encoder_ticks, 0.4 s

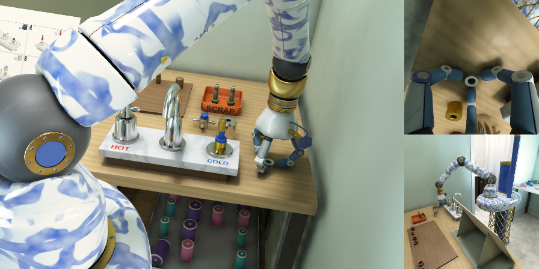R joints 49 53 19 88 -22 42 -115, 485 -308 851, 1 0 -100, -8 100 0, 36, tips 0 -26 132, 22 13 132, -22 13 132. Torso joints 582. Base. Camera -282 -191 1372, 85 4 -52, 11 -99 10
2605,2652,2264,3050,1794,2530,742,36,0,-26,132,22,13,132,-22,13,132,582,0,0,2048

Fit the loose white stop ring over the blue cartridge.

2604,2654,2263,3050,1793,2527,743,27,0,-21,133,19,11,133,-18,11,133,582,0,0,2048
